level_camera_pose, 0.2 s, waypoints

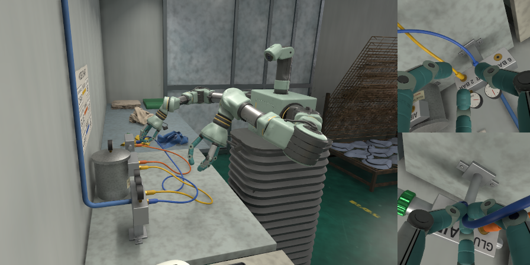R -291 476 1424, -59 79 -17, 28 0 -96, 1, tips 0 -4 146, 8 8 143, -6 8 147. L 10 372 856, -45 87 -19, 24 -9 -97, 31, tips 0 23 147, 21 -12 147, -21 -12 147. Base. Camera 608, 1 29 96, 100 -3 0
R427619606441579483528500404001t500500500i500500500m500500500 L503593464455587481524491403031t500500500i500500500m500500500 B500500500

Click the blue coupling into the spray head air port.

R424621605441579483529500404046t500531475i466477469m536475461 L502593464456588481524491403032i501500500
